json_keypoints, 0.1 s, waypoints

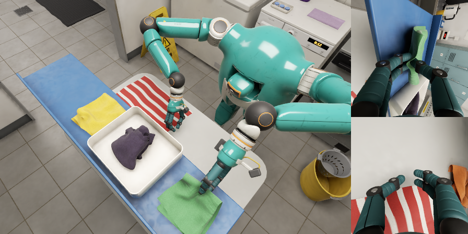R 438 -131 885, 38 35 -86, 93 -14 35, 18, tips 0 -18 145, 12 17 146, -12 17 147. L 666 190 1224, 77 1 -64, 64 1 77, 0, tips 0 9 145, 12 -4 146, -12 -4 147. Base. Camera 845 239 1809, -41 -37 -83, -70 72 2
{"right": {"points": [392.6, -173.1, 988.3, 420.1, -128.8, 878.6, 455.4, -134.2, 891.9], "thumb": [0.0, -18.1, 145.1], "index": [11.5, 16.9, 146.3], "middle": [-11.5, 17.3, 146.7]}, "left": {"points": [573.1, 188.5, 1300.4, 672.0, 189.6, 1231.7, 659.3, 189.5, 1216.3], "thumb": [0.0, 9.0, 144.7], "index": [11.5, -3.7, 146.2], "middle": [-11.5, -4.3, 146.7]}, "base": [0.0, 0.0, 0.000]}

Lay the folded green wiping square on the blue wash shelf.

{"right": {"points": [391.6, -172.9, 987.5, 420.1, -128.7, 877.9, 455.3, -134.1, 891.5], "thumb": [0.0, -17.9, 145.0], "index": [11.5, 17.8, 146.2], "middle": [-11.5, 17.2, 146.8]}, "left": {"points": [571.5, 188.2, 1300.6, 670.8, 189.3, 1232.5, 658.1, 189.1, 1216.9], "thumb": [0.0, -20.6, 125.1], "index": [11.5, 20.0, 132.4], "middle": [-11.5, 20.9, 131.5]}, "base": [0.3, 0.3, 0.000]}
